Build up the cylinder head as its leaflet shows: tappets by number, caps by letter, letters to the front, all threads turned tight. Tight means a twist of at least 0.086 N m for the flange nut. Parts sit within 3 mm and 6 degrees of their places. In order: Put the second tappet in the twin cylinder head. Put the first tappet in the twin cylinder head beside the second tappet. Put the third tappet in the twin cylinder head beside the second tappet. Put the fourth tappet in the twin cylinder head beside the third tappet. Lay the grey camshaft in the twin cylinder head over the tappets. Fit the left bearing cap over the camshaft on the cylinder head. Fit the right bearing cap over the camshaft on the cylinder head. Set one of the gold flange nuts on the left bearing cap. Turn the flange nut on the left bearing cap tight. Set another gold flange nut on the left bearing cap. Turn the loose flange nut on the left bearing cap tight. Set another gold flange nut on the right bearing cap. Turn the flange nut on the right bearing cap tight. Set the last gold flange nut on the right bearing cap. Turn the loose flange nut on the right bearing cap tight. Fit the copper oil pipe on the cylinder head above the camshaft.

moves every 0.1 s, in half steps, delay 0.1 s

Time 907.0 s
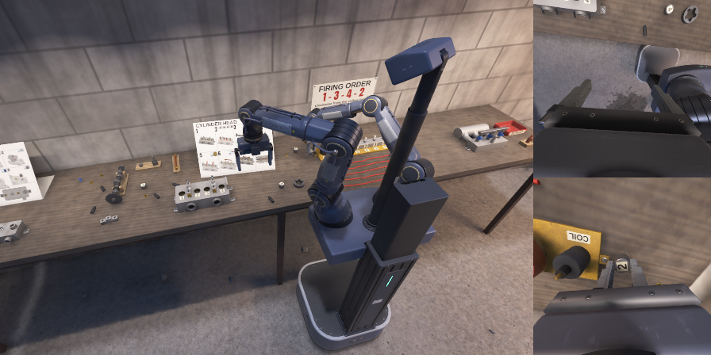C543 R561745568500600500414500450028e620653527 L486675453500600500597500525110e552614411

R523412473500474500500 L539540593500474500500
R539426458500460500500 L543544602502470500460
R551446444500446500500 L544544604502470500468
R556464436500438500500e571452480 L545542602502470500500
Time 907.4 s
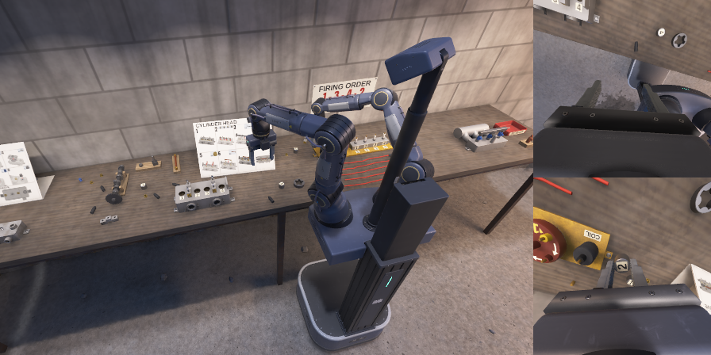C543 R566728563500600501424500435028e627641522 L494683472500600499590500543067e547613415

R561472429500434500500 L546544606502470500500
R563474429498432500500 L546546606502470500500
R563474427498430500500 L544546606502468500500
R561474427500430500500 L544544606502468500500
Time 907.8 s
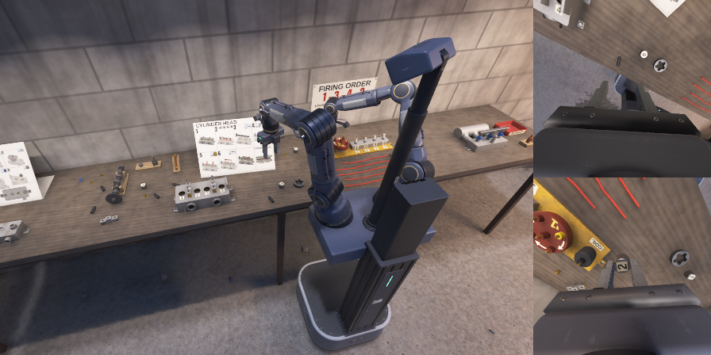C543 R578721548499600501463500407028e643631517 L503693494500600500578500562050e534614425

R556476432500436498500 L542542604500470500500
R551478442498442498500 L542544604502470500500
R539482456498456500500 L544546606502468500500
R526488471498474500500 L544544606502468500500
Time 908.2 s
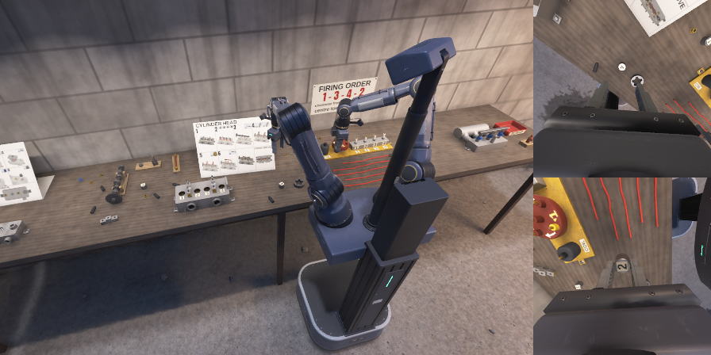C543 R589716534499600501511501401028e656624509 L512703516500600499562500578050e519618443

R512494485500488500500 L542544606502470502500
L542544606502470502500
L542546606502470500500
L542544604502470500500
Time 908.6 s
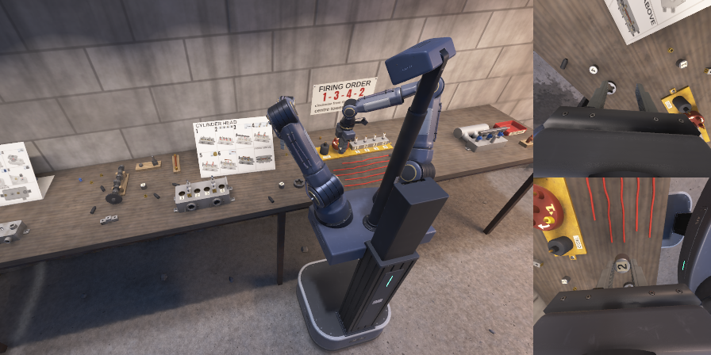C543 R592715530499600500523500403028e660623506 L522713539500600499543501590050e513627466

L542546606500468500500e516560609
L542544606500468500500e524566605
L540544603502470502500
L539544599502470502500
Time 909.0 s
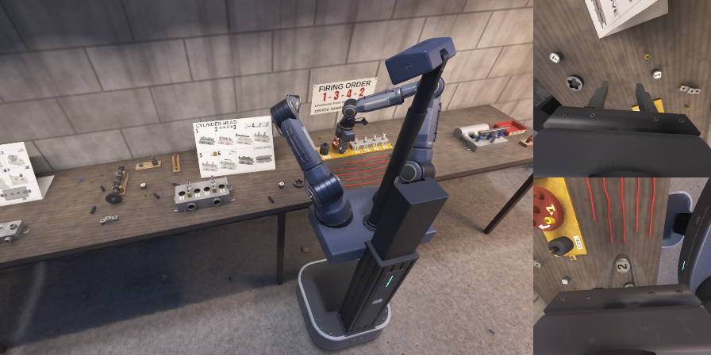C543 R592715530499600500523500403028e660623506 L531723562501600499521501598050e516639489

L535550593502472500500
L529556576502478500500
L520566553502484500500
L510568531502490502500
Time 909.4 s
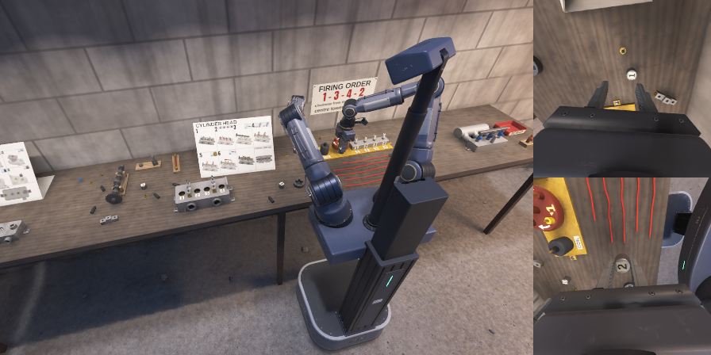C543 R593715531499600500523500403028e660623506 L539734581500600499502501600050e526654507

L502556514
L500538504
L498520500
hold
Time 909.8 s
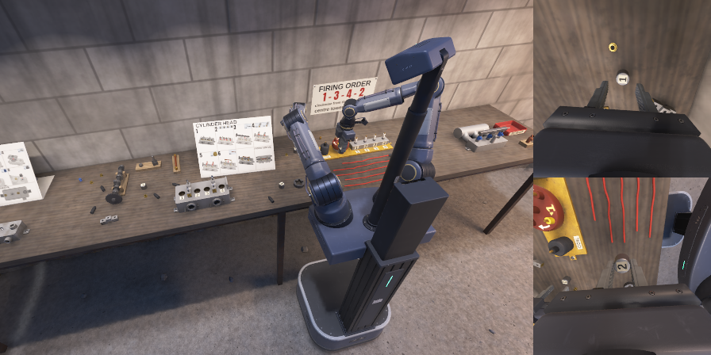C543 R593715530499600500523500403028e660623506 L541746586500600499497501600050e530662512

hold
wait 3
R498500498 L500496496
hold
hold
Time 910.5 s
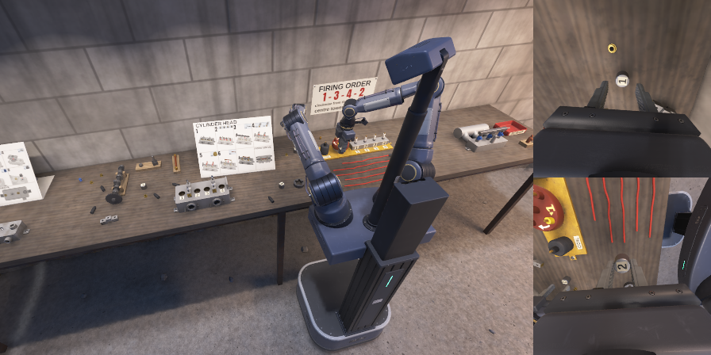C543 R592715530499600500523500403028e659623506 L541747586500600499497501600050e529662512

hold
L500508498
L502518498502500498500
L502528498
L500532498
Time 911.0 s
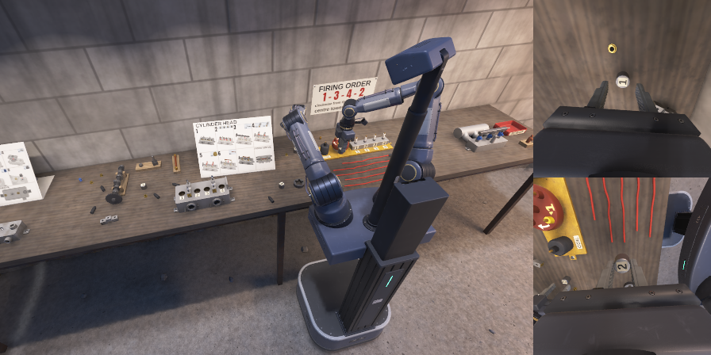C543 R592715530499600500523500403028e659623506 L541749586500600500497500600050e529663513

L500530500e497524508
L500522498e495520505
hold
L500500498
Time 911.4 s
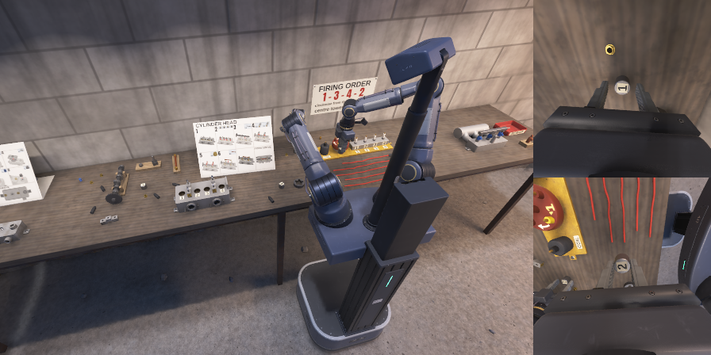C543 R592715530499600500523500403028e660623506 L541755586500600500497500600050e528667514

hold
L500498498500500500460
L502498498500500500460
L502498498500500500460
hold
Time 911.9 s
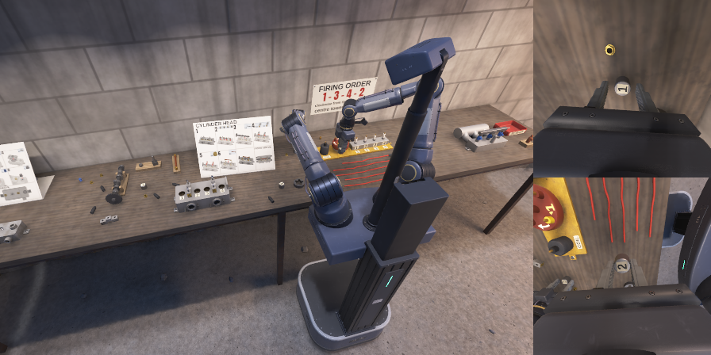C543 R592715530499600500523500403028e660623506 L541756586500600500497500600050e528667514

hold
L500498498500500500466
hold
hold
L500490498
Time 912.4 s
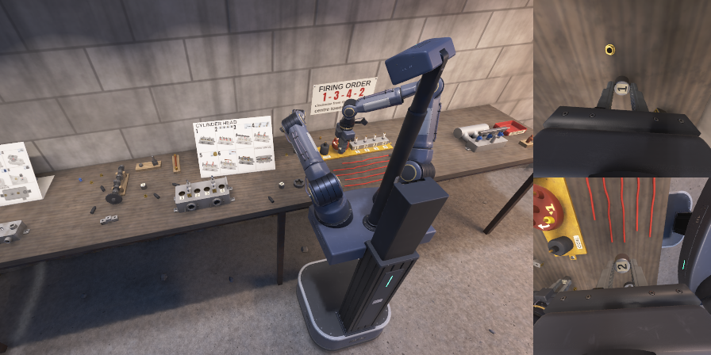C543 R592715530499600500523500403028e660623506 L541756586500600500497500600029e528667514

L500476498
L500466498
L500462498
L502470498
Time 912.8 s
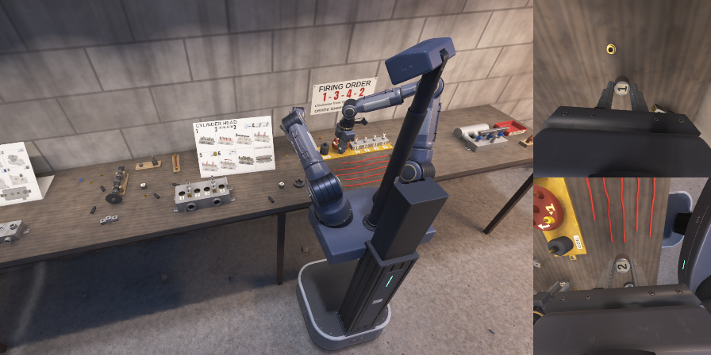C543 R592715530499600500523500403028e660623506 L541751586500600500497500600029e528665513

hold
hold
hold
L500498498
L500496498
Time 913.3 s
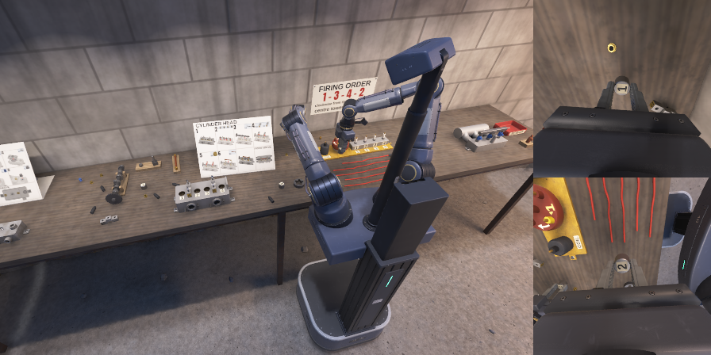C543 R592715530499600500523500403028e660623506 L541748586500600500497500600029e529663513

L500484498
L500466498
L499438494500504500500
L495418487500512500500
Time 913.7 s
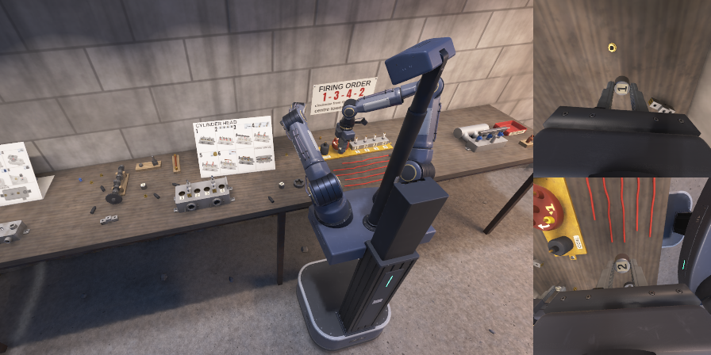C543 R592715530499600500523500403028e660623506 L541744586500600500497500600029e529662512

L491418473500528500500
L485432456500544500500
L476452443500560500500e455456452
L473472434500570500500e450464448
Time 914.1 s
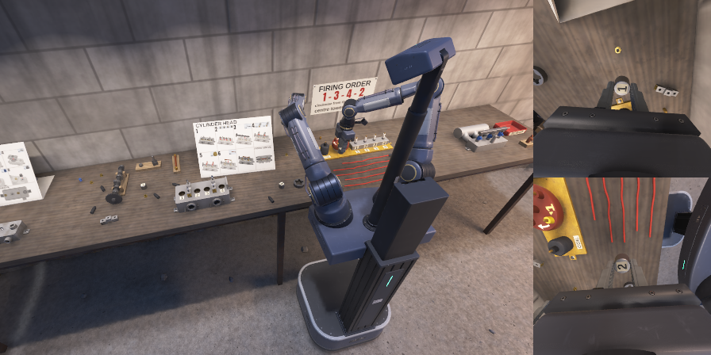C543 R592715530499600500523500403028e660623506 L538728579500600501522499598029e526652505

L472484428500576500500e450468446
L472486426500578500500
L472486426500580500500
L472486428498580500500
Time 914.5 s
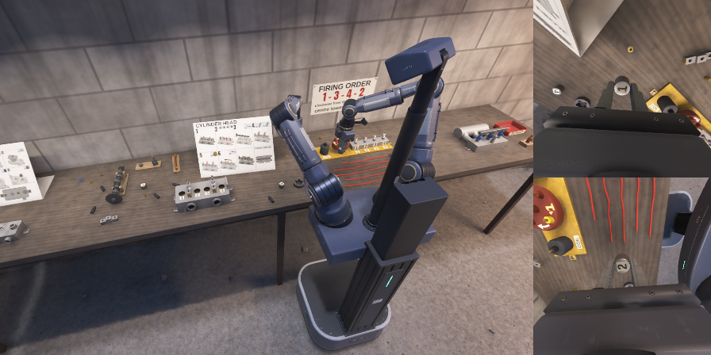C543 R592715530499600500523500403028e660623506 L532724565501600501571499570029e515643493

L470486426498582500500
L472486426500582500500
L472486426500582500500e467482434
L473484424500582500500e469484434
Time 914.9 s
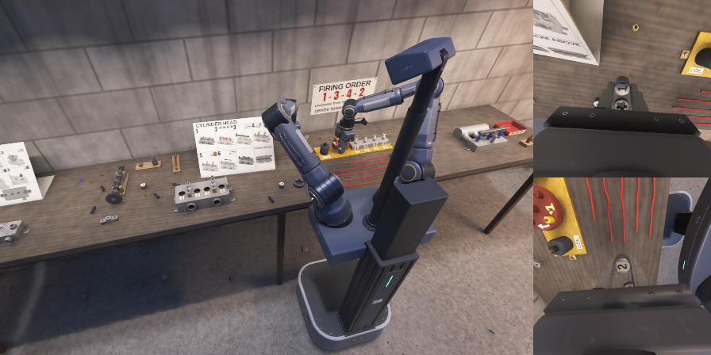C543 R592715530499600500523500403028e659623506 L526722549501600501598499517029e508637479

L470486426500580500500
L472486428500580500500
L474486427498580500500
L472484426498580500500
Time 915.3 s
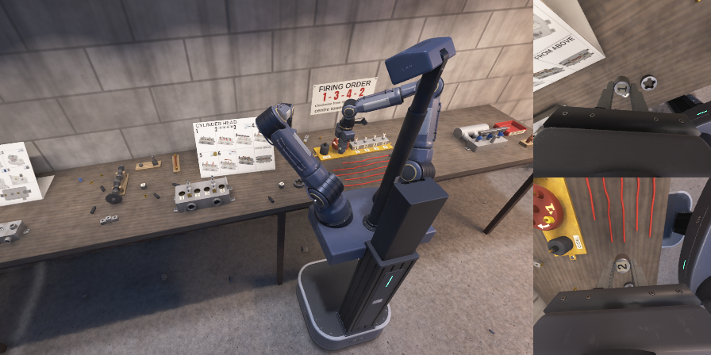C543 R592715530499600500523500403028e659623507 L519719534501600500591499459029e503633464

L470484426500582500500
L472486426500582500500e510480431
L476488433500574500500e515482437
L479488441500564500500e520480448
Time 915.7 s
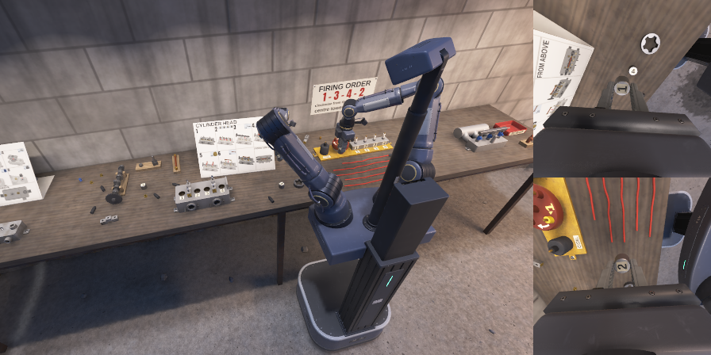C543 R592715530499600500523500403028e659623507 L512716518501600500553499415029e504628448

L485490456500550500500
L491494473500532500500
L497496488500514502500
hold
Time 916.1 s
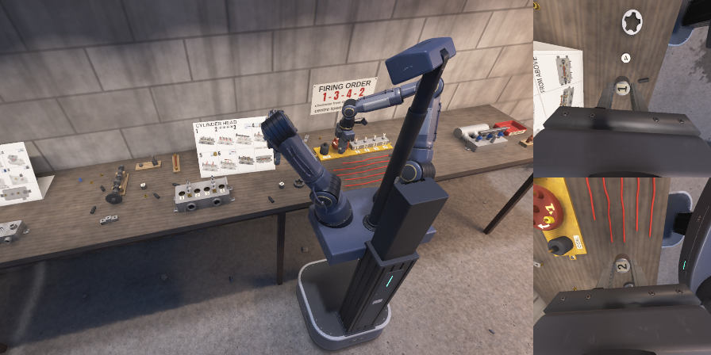C543 R592715530499600500523500403028e659623507 L509715511501600500524499403029e508624440

L502498498500502500500
hold
hold
hold
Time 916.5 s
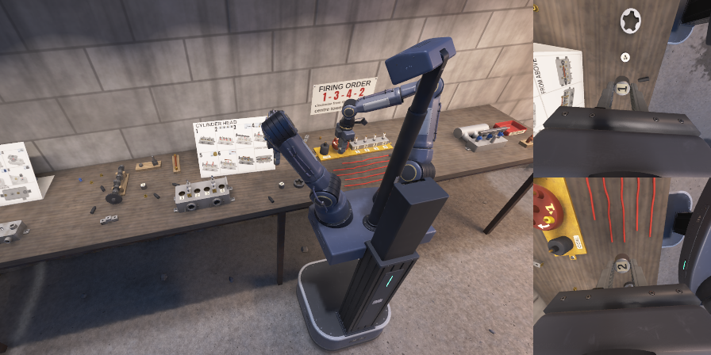C543 R592715530499600500523500403028e659623507 L509715511501600499523499403029e508624439

hold
hold
L504498498
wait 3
B497501500
B487505500
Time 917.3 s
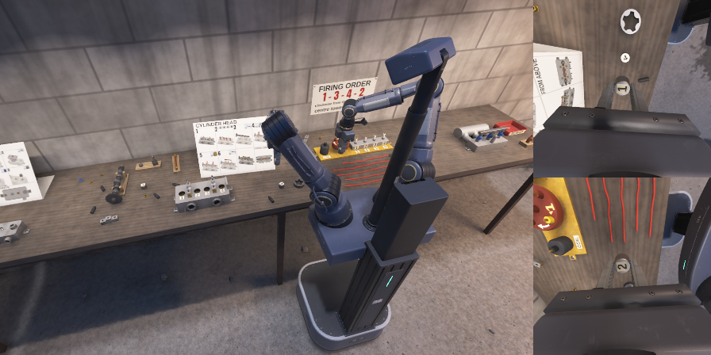C543 R592715530499600500523500403028e659623507 L509715511501600499523499403029e508624439

B473510500
B460515500
B452519501
B446521501
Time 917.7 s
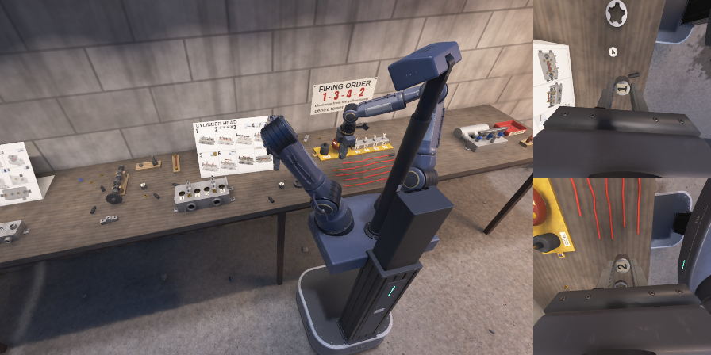C543 R591715517499600500523500403028e658623495 L508715497500600499523499403029e507623428

B444522500
B447520500
B453518500
B463514501
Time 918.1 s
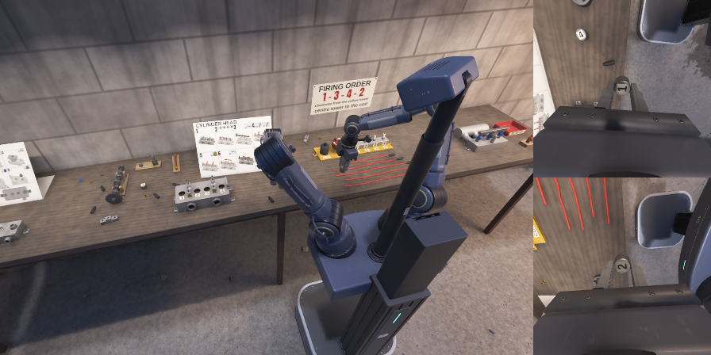C543 R587715492499600500523500403028e654623471 L504715472501600500523499403029e503624404

B475510500
B489505500
B498505500
B501511500
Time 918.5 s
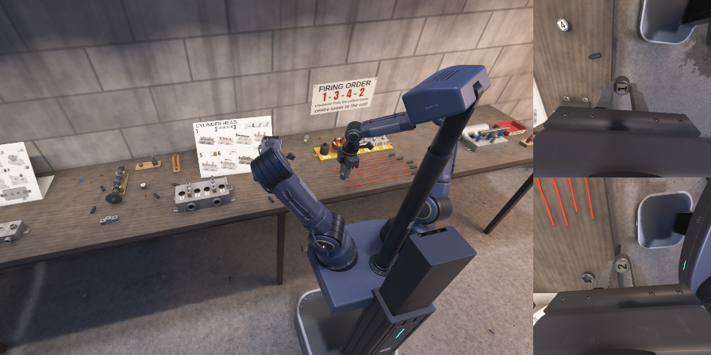C543 R585715482499600501523501403028e653623459 L503715462501600500523500403029e501624392

B500521500
B500530500
B500539500
B500547500
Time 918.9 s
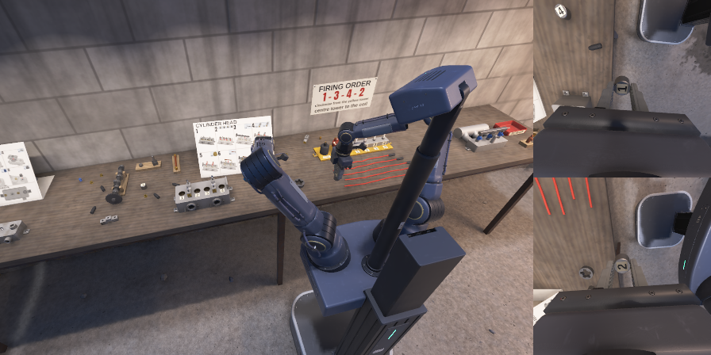C543 R576715481499600500523500403028e645623458 L493715461500600499523499403029e494624390

B500553500
B500558500
B500563500
B500566500
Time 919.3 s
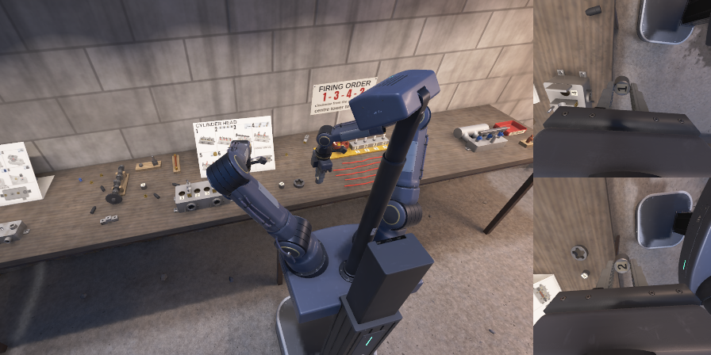C543 R553715475499600500523500403028e623623452 L470715455501600499523499403029e472624385

B500570500
B500571500
B500572500
B499569500
